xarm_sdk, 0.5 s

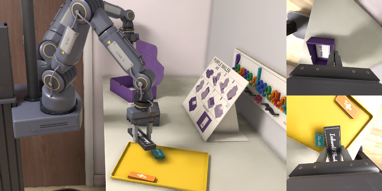R 304 -508 933, 0 0 -100, -100 -5 0, 43. L 556 304 1038, 4 -26 -97, 98 20 -1, 2. Base. Camera -141 -1544 1518, 37 86 -35, 93 -38 4
right.set_servo_cartesian([303.5, -507.8, 932.8, -179.8, 0.1, -86.9])
right.set_gripper_position(333)
left.set_servo_cartesian([555.9, 304.4, 1038.1, -179.1, 14.9, 101.5])
left.set_gripper_position(15)
base.move(0.0, 0.0, 0.0)

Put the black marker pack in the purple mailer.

right.set_servo_cartesian([353.6, -408.6, 965.4, -179.9, 0.0, -85.5])
right.set_gripper_position(315)
left.set_servo_cartesian([556.3, 304.8, 1038.0, -179.1, 14.8, 101.5])
left.set_gripper_position(23)
base.move(0.0, 0.1, 0.0)
